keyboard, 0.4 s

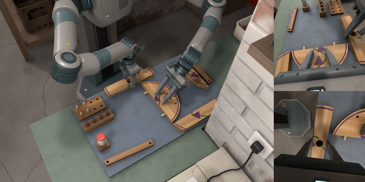R -45 1158 887, 0 100 0, 52 0 -86, 63. L 112 1135 770, -50 81 -31, -53 0 85, 50. Base. Camera 1966, 0 81 58, 100 1 0

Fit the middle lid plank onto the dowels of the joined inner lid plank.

R> r8 x19
